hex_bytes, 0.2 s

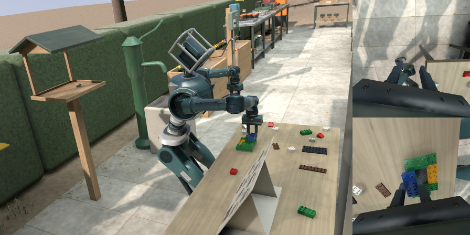R 360 832 1666, 0 100 0, -91 0 42, 31. L 349 784 2169, -1 100 0, 75 1 -67, 45. Base. Camera 917, -4 38 93, 99 10 0

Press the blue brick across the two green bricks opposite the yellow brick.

7CD82C83980D80682AFF580080080080080080097A800800800
